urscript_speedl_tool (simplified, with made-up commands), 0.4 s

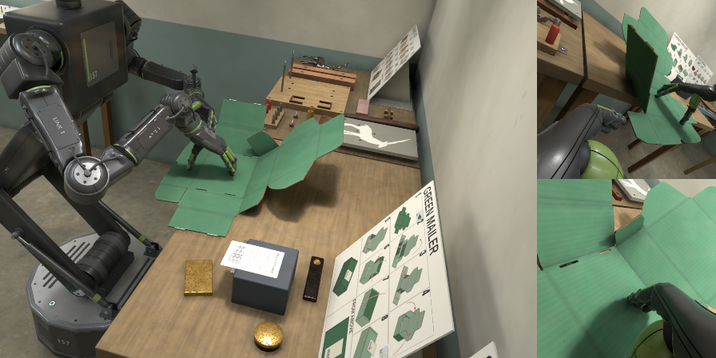R -101 667 1076, -5 100 -1, 98 5 20, 96, tips 16 -12 123, 21 106 124, 4 107 125, -12 107 122, -28 104 102. L -187 670 1355, -32 27 -91, -95 -12 30, 96, tips 15 12 123, 21 -106 124, 4 -106 125, -13 -107 121, -28 -104 102. Base. Camera 1507, 5 54 84, 99 -10 0

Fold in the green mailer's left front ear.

right: speedl(in_tool([0.000, 0.000, 0.000, 0.00, 0.00, 0.00]), a=5)
right: rq_move(0)
right: set_thumb([0.000, 0.000, 0.000])
right: set_index([0.000, 0.000, 0.000])
right: set_middle([0.000, 0.000, 0.000])
right: set_ring([0.000, 0.000, 0.000])
right: set_little([0.000, 0.000, 0.000])
left: speedl(in_tool([-0.056, -0.008, 0.097, -0.04, 0.13, 0.06]), a=5)
left: rq_move(0)
left: set_thumb([0.000, 0.000, 0.000])
left: set_index([0.000, 0.000, 0.000])
left: set_middle([0.000, 0.000, 0.000])
left: set_ring([0.000, 0.000, 0.000])
left: set_little([0.000, 0.000, 0.000])
set_base([0.000, 0.000, 0.000])
